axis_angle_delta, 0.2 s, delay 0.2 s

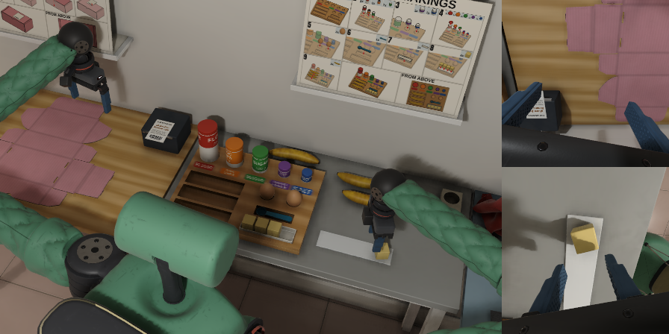R 590 -231 70, 0 1 -100, -84 -54 0, 51. L 480 616 244, 0 0 -100, 0 100 0, 110. Camera -393 -442 1359, 58 35 -73, 52 -85 1

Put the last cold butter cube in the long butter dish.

right position: 0.9 -2.4 -0.8; rotation: -0.05 -0.10 0.99 1.5
left position: 0.0 0.0 0.0
